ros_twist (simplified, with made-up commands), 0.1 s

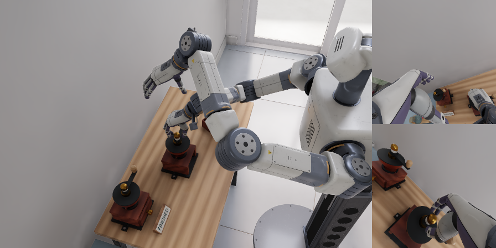R 604 -129 212, 1 -2 -100, 100 -8 1, 36, tips 14 21 124, 24 72 126, 6 72 125, -10 41 60, -22 40 55. L 609 -47 545, 0 0 -100, -100 0 0, 96, tips 15 12 123, 21 -106 124, 4 -106 125, -13 -107 122, -28 -104 102. Base. Camera 444 772 1333, 9 -65 -76, -100 -7 -6

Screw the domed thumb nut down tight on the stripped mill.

right_twist: {linear: {x: -0.008, y: -0.004, z: 0.004}, angular: {x: -0.03, y: 0.11, z: 2.06}}
right_gripper: {position: 0.038}
right_thumb: {thumb_x: 0.000, thumb_y: 0.000, thumb_z: 0.000}
right_index: {index_x: 0.000, index_y: 0.000, index_z: 0.000}
right_middle: {middle_x: 0.000, middle_y: 0.000, middle_z: 0.000}
right_ring: {ring_x: 0.001, ring_y: 0.018, ring_z: -0.002}
right_little: {little_x: 0.002, little_y: 0.004, little_z: 0.014}
left_twist: {linear: {x: 0.000, y: 0.000, z: 0.000}, angular: {x: 0.00, y: 0.00, z: 0.00}}
left_gripper: {position: 0.096}
left_thumb: {thumb_x: 0.000, thumb_y: 0.000, thumb_z: 0.000}
left_index: {index_x: 0.000, index_y: 0.000, index_z: 0.000}
left_middle: {middle_x: 0.000, middle_y: 0.000, middle_z: 0.000}
left_ring: {ring_x: 0.000, ring_y: 0.000, ring_z: 0.000}
left_little: {little_x: 0.000, little_y: 0.000, little_z: 0.000}
cmd_vel: {linear: {x: 0.000, y: 0.000}, angular: {z: 0.00}}
